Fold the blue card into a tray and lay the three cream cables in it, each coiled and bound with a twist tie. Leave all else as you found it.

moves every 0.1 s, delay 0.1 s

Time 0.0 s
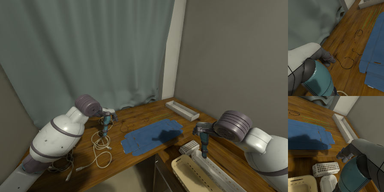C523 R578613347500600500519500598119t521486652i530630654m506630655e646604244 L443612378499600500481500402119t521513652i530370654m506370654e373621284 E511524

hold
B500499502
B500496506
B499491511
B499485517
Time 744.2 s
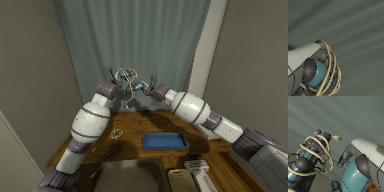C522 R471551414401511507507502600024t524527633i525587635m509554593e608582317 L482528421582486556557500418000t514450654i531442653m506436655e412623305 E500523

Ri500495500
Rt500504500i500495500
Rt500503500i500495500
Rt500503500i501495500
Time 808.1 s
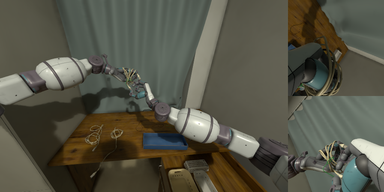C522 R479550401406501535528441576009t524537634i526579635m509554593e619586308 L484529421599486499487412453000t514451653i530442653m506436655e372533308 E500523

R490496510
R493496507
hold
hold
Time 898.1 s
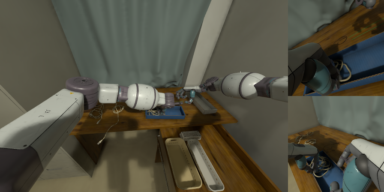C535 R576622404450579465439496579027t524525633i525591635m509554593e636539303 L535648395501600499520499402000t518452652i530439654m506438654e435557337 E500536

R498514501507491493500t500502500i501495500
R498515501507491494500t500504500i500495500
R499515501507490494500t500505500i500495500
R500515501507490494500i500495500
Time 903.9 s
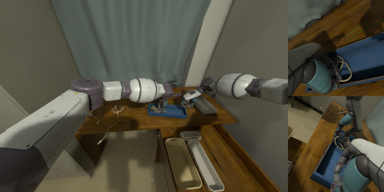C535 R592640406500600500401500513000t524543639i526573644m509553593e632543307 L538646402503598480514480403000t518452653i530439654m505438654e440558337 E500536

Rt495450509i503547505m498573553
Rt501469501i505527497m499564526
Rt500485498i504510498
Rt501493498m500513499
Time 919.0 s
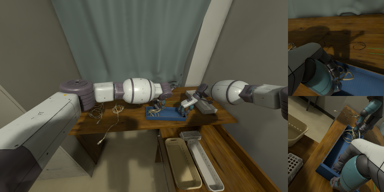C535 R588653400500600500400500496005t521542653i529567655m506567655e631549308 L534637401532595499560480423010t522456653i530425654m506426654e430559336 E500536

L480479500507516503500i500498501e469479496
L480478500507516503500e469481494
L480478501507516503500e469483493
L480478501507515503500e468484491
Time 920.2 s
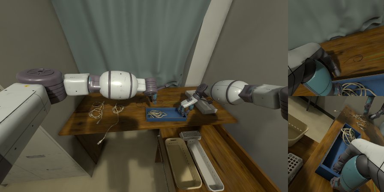C535 R588653400500600500400500496005t520542653i529567655m506567655e631549308 L518621401525597507526501403018t521461653i530422655m506422654e406545331 E500536

Rt501500500i500499500m500499500 L481496484500489499500t500508500i500493499m500493500
Rt500499500i500501500m500501500 L475494480501486499500i500493500m500493500
L476494480501486499500e485497494
R501500500t500500499i500501500m500502500 L475496480500486499500e485497494
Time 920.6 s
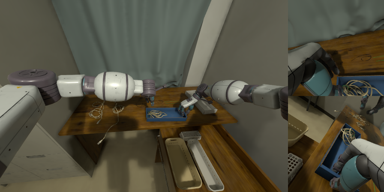C535 R588653400501600500400501496007t521540653i529568656m506568655e631549308 L512619396525596511538501407030t521467653i530417654m506416654e401546329 E500536

R501498500t500500499i500501500m500502500 L475497480500486499500e485498494
R500496500t500496500i500505500m500505500 L472498480500486499500e483500492
R499494500t500498500i500504499m500503500 L469499479501486499500e481501491
R499491500t500496501i500507499m500506500 L466501478501486499500e479503489
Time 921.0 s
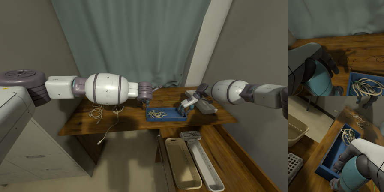C535 R588652400501600500400501496013t521538653i529571655m506571655e631548308 L500617387524595518557501418034t521469653i530415655m506415654e394545326 E500536

R499492499t501494500i500509499m500508499 L463506477500487499500e477505487
R500487501t501491500i500511500m500511499 L460506478501487499500e474505485
R500485500t501490500i500511500m500511500 L458508477501487499500e472506483
R500484499t500492500i500509500m500509500 L456511476501487499500e471508481
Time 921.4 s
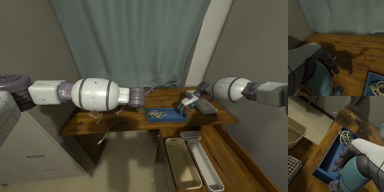C535 R588647400501600500400501496030t521531653i529582655m506581654e632546307 L484619378523594525572501430034t521469653i530415655m506415654e384546320 E500536

R499479500499501501500t500496500i500505500 L454511477501487499500e470507478
R497478500497503501500t500499500 L454515476501488499500e469509476
R495477500496505501500i500501500m500501500 L455517476501489499500e470510475
R492474501495507501500t500497500i500504500m500504500 L457517477501489500500e473510476
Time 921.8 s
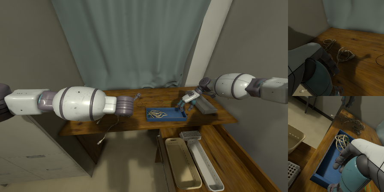C535 R587639400500600498400500499042t521526653i530588655m506588654e633542306 L465624369520593530583500444034t521469653i530415655m506415654e371550311 E500536

R490471501493509502500t500493500i500508500m500508500 L459519477501490500500e475510475
R487468500490511503500t500490500i500510500m500511500 L462521478501491500500e476511475
R485466500489513504500t500489500i500511500m500511500 L463523478501492499500e477511474
R483464500487516504500t500489500i500511500m500511500 L465525478501493499500e478511474
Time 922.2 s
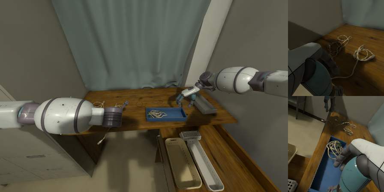C535 R582626399495599487401497513058t521518653i530597655m506597655e633536306 L448632359516592535590501456034t521469653i530415655m506415654e360555300 E500536

R480462500486518504500t500493500 L467526478501494500500e479511474
R479460500485519504500e502490497 L468526478501494500500e481511474
R479461500484520505500 L468527478501494500500e482511474
R479461500484520505500 L468528478501495500500e482509473
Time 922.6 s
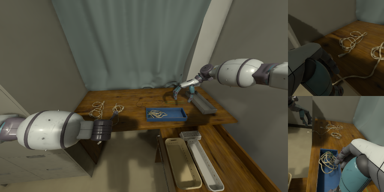C535 R574612399486595472407496536075t521510653i530606655m506606654e633530305 L436642351515592537593500463034t521469653i530415655m506415654e351559289 E500536

R480462500485518505500 L471526480502495499500e484507475
R487476499491512503500 L481516487e491504484
Le497502494
hold
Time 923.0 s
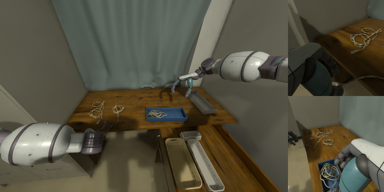C535 R566597398472587459418500558076t521510653i530606655m506606654e633524304 L424651343513591540595500469034t521469653i530415655m506415654e345562279 E500536

R502502501
hold
hold
L498500500
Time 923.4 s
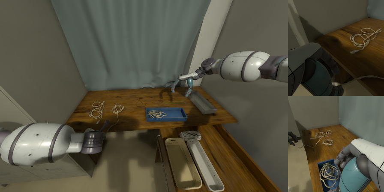C535 R566597398471587459419500558076t521510653i530606655m506606654e633524303 L424651343513591540595500469034t521469653i530415655m506415654e344562279 E500536

R499499500
hold
hold
L500500500
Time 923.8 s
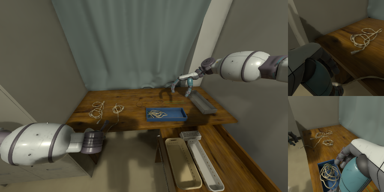C535 R566597398471587459419500558076t521510653i530606655m506606654e633524303 L424651343513591540595500469034t521469653i530415655m506415654e344562279 E500536

hold
L498503502500503499500
L494510505501510497500t500497500i500503500m500501500
L490516508501515495500t500500501i500501500
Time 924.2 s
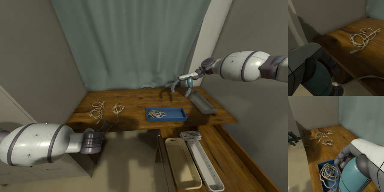C535 R566597398471587459419500558076t521510653i530606655m506606654e633524303 L424652344514591540595500468034t521469653i530415655m506415654e344562278 E500536

L489517508502517494500t500498500i500501500
L490516508502516494500t501493499i500504499m500503500
L493516508502514494500t500498500i500501500m499500500
L495516508501512495500t500501500m500501500
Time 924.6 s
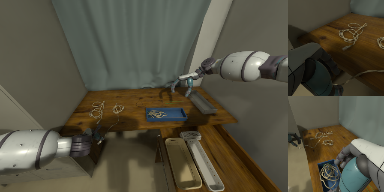C535 R566597398471587460419500558076t521510653i530606655m506606654e634524303 L421659348530588536584493446027t522465653i530418654m506417654e338560266 E500536

L497515507501509496500e496498491
R500500500 L500514506501506497500i500499500e500500499
L503514506501503498500e502503505
L505514505
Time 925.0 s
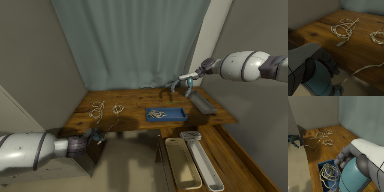C535 R566597398471587459419500558076t521510653i530606655m506606654e633524303 L420665350539586533577490437030t521467653i530417654m506417654e336560262 E500536

L505513505500501500500
L504509504
L502505502
hold
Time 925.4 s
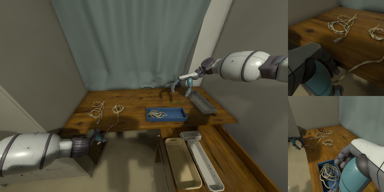C535 R566597398471587459419500558076t521510653i530606655m506606654e633524303 L422670352540586533576490436030t521467653i530417654m506417654e338562266 E500536

hold
hold
Lt500497500i500503500m500503500
Lt500496500i500504500m500504500
Lt500496500i500504500m500504500
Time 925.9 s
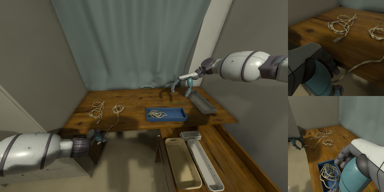C535 R566597398471587459419500558076t521510653i530606655m506606654e633524303 L422670352540586533576490436027t522466653i530418654m506418654e338563266 E500536

Lt500496500i500504500m500505500
Lt500497500i500504500m500504500
Lt500497500i500504500m500505500
Lt500497500i500505500m500505500
